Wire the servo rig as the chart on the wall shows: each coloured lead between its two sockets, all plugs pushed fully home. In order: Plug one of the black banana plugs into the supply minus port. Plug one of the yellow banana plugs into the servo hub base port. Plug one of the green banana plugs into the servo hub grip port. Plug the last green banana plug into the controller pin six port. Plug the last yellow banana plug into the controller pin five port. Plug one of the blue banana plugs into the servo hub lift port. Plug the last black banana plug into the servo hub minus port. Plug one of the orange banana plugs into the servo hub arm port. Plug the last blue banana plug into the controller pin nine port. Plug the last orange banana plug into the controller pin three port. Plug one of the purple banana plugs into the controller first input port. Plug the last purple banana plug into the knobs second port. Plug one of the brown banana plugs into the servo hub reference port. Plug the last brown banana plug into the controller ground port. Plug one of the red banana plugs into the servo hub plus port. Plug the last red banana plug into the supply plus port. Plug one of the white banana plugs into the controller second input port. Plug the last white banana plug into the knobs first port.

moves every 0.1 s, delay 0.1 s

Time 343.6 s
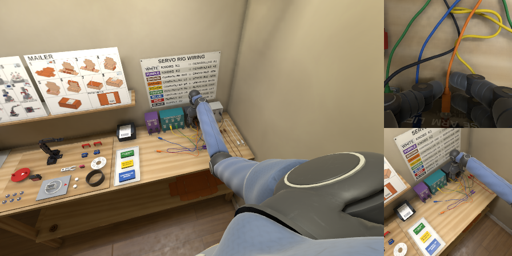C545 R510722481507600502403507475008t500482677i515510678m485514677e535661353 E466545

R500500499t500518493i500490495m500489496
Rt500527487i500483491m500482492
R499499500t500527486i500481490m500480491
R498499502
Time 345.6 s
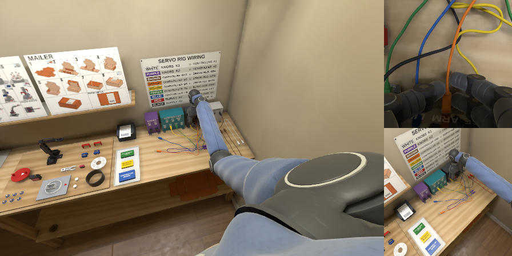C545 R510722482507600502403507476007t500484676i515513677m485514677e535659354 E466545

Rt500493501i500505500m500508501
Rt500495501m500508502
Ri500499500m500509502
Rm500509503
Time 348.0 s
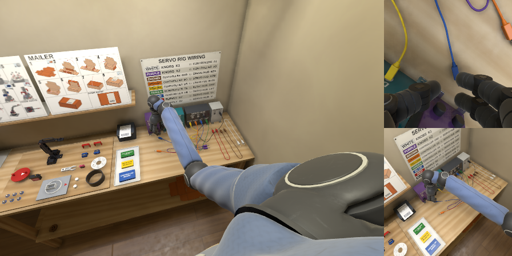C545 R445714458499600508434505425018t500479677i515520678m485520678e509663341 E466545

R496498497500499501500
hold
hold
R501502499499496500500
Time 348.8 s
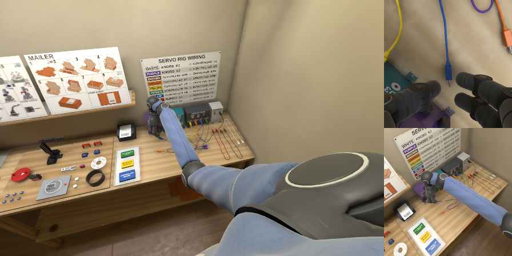C545 R444717456498600504448502414018t500479677i515520678m485520678e506662341 E466545

R502511497497487499500
R501516498499492499500
R500521499
R500520498
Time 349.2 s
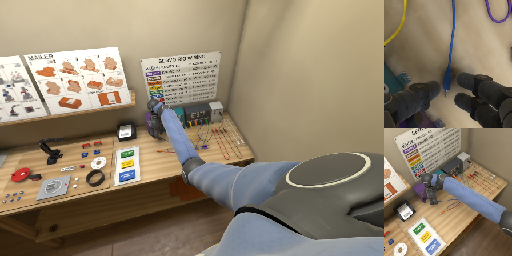C545 R445725456500600500463501407018t500479677i515520678m485520678e506660344 E466545

R499515498500500501500
R500507498
R500502498
Rt500504500i500496500m500496500
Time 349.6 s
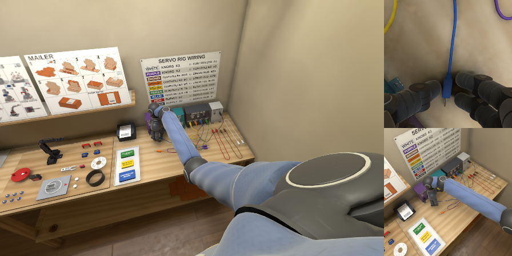C545 R444730456500600500463500407018t500479676i515519678m485520678e508660345 E466545

hold
Rm500496500
Rt500505500i500496500m500496500
Ri500496500m500496500
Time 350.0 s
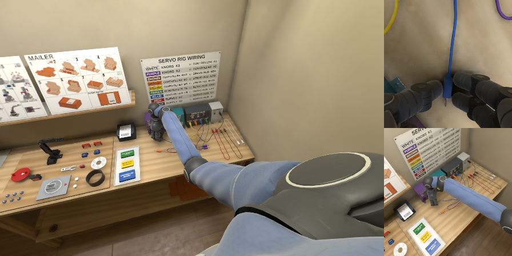C545 R444730456500600501463501407012t500482676i515516678m485516678e508660345 E466545

Rt500505500m500496500
Rt500501500i500501500m500499500
Rt500504498i500499499m500498499
Rt500507497i500496498m500496498
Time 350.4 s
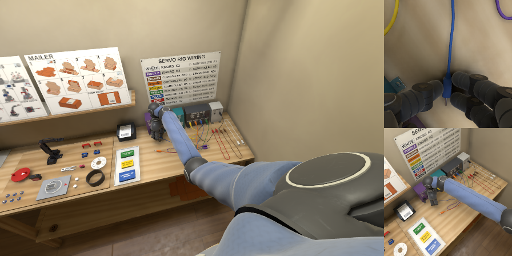C545 R444730456500600501463501407010t500482677i515515678m485514678e508660345 E466545

Rt500509497i500494498m500495498
Rt500508497
hold
hold
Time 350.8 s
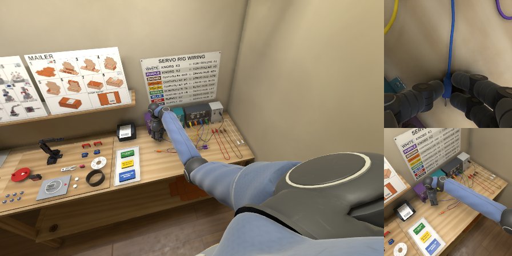C545 R444730456500600501463501407008t500483676i515514677m485513678e508660345 E466545

R501492498499501500500t500512495i500492497m500492497
R503482498499502500500t500517493i500488495m500488495
R508475500500507500500i500487495
R514476501500513500500t500517493m500487495
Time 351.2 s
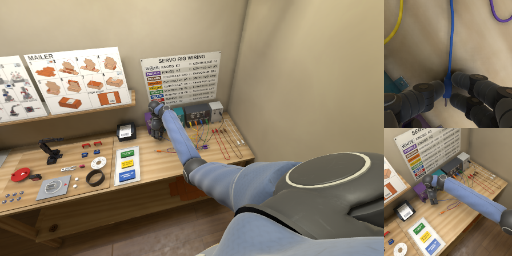C545 R446725456500600500460500408006t500485676i515514677m485513678e508660344 E466545

R517477503500515500500
R518478504500516500500
R519480504499516500500
R521483505499516500500
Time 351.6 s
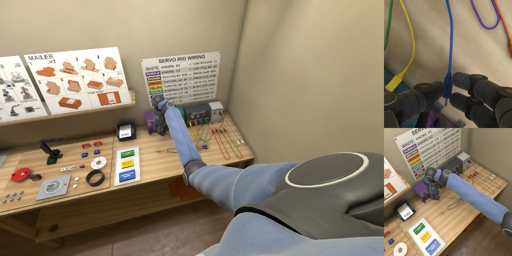C545 R453716458499600500440500420006t500485676i515514677m485513678e508662342 E466545

R527488508498517501500
R533493510498517502500
R536496512498517503500
R537498512498517504500
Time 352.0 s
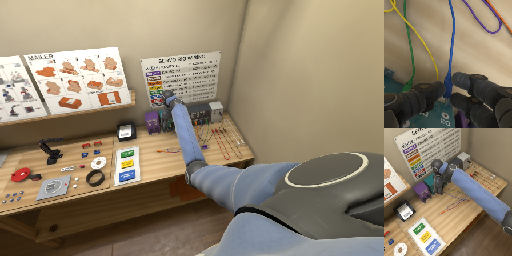C545 R466712462496600498421495439006t500485676i515514677m485513678e510662342 E466545

R536498512497517504500
R535500512497517503500
R530506514498515502500
R523513514499511502500
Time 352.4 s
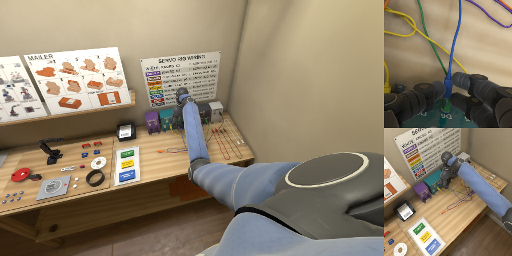C545 R482713468489599495408488462006t500485676i515514677m485513678e513662344 E466545

R511517512500506501500
R502517509
R499510504
R499501500
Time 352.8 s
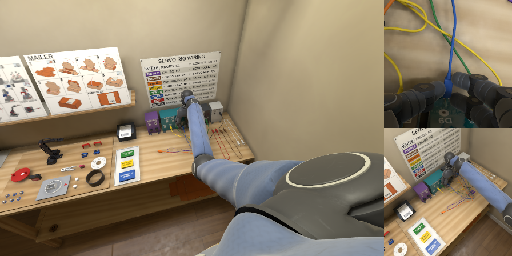C545 R486721474487599495406486469006t500485676i515514677m485513678e516660348 E466545

hold
hold
R498498504500501500500
R497498508500502500500
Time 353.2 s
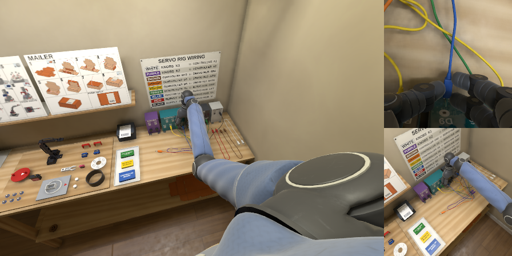C545 R486721474487599496406486469006t500485676i515514677m485513678e517660349 E466545

R498498508
R498499505
R499497503500500500500
hold
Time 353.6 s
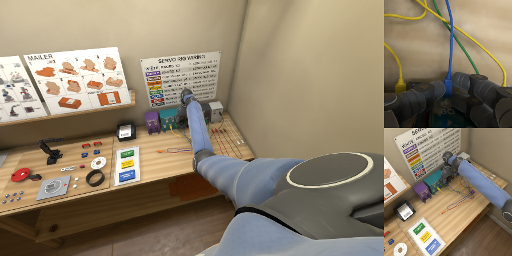C545 R485721478487599496405486471006t500485676i515514678m485513678e517657352 E466545

hold
R499498501t500519491i500484493m500485493
R499498502t500524488i500479491m500480491
R499497504500495500500t500525487i500479490
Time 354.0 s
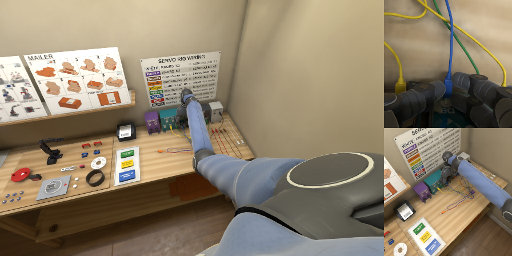C545 R485721478487599495405486471006t500485676i515514677m485513677e517657353 E466545

R499497506500491500500t500526487i500478490m500480491
R499497505500494500500
Rt500520490i500484493m500485493
R499497501t500507497i500494498m500495498
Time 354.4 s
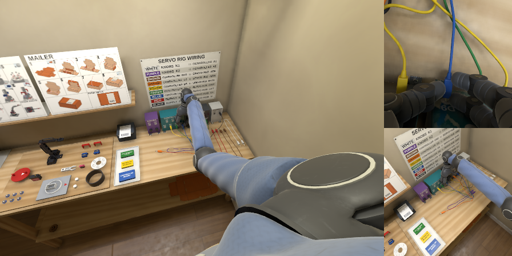C545 R485721479487599495408486462005t500485676i515514677m485513677e517655355 E466545

R499497500t500499500i500501500m500501500
R499498499t500498500i500502500m500502500
Rt500498500m500502500
hold
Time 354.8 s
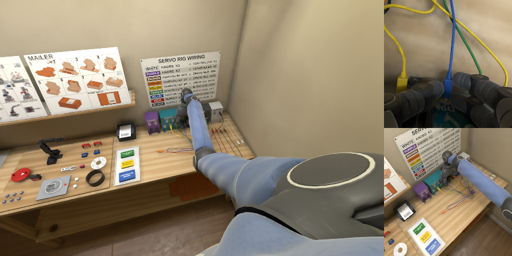C545 R485721479487599495408486463010t500483676i515516678m485514677e518655355 E466545

R499499498499501500500
R500501490500507500500
R501502482500513500500t500504500i500497500m500502501
R502502484500510500500i500496501
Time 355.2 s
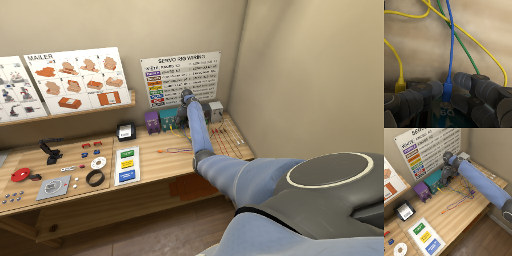C545 R485722476486599496406486469011t500482676i515516678m485515677e517657352 E466545

Rt500501500
Rt500498500i500495500
Ri500494500
R499499499t500505498i500496498m500496498
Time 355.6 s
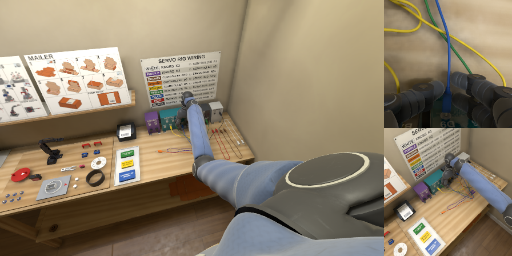C545 R485723474486599497404486475008t500483676i515511678m485516678e517661348 E466545

R499498499t500516494i500490495m500488496
Rt500526488i500483491m500481492
R499497500t500521490i500486493m500485494
R498497502t500520490i500486493m500484493
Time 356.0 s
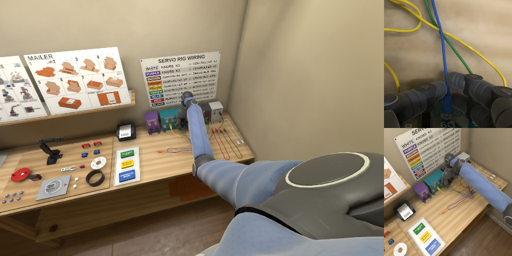C545 R485723474486599496404486475001t500487675i515507677m485514677e517660348 E466545

R498496504t500522488i500484492m500482492
R497496505t500525487i500482491m500480491
R497496505
R497496505
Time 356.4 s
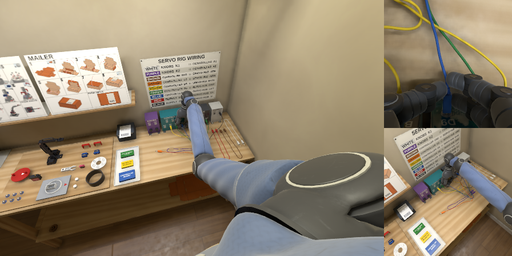C545 R485722475486599496404486475000t500488675i515506676m485514677e517659350 E466545

R497496504
hold
hold
R499497500
R500498497t500524487
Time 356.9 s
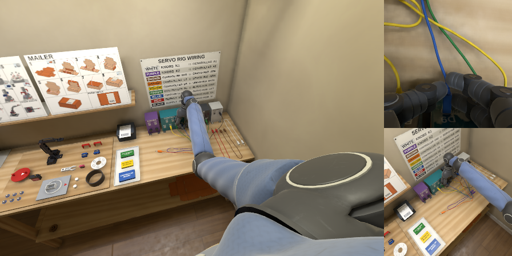C545 R485722476486599496404486476000t500488675i515506676m485514677e517658351 E466545

Rt500517492i500490495m500486494
Rt500502498i500503499m500497498
Rt500492501i500512502m500505501
Rt500491502i500513502m500506501
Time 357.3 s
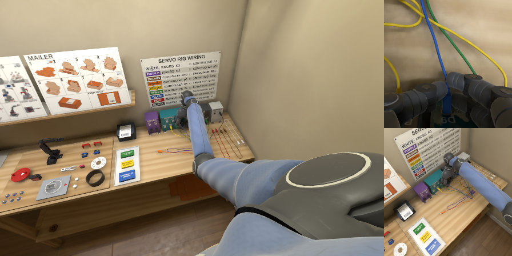C545 R485722475486599496404486475001t500488675i515507676m485514677e517659349 E466545

Rt500491502i500512502m500507501
R500498499t500495501i500506501m500504500
Rt500499500i500501500m500501500
hold
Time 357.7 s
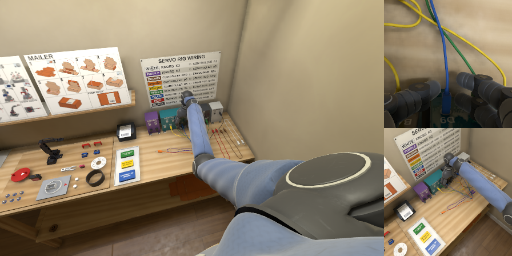C545 R485722475486599497404486475020t500478677i515521678m485520678e517659349 E466545

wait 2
R500498498
R500496497
R501486494
R502476492
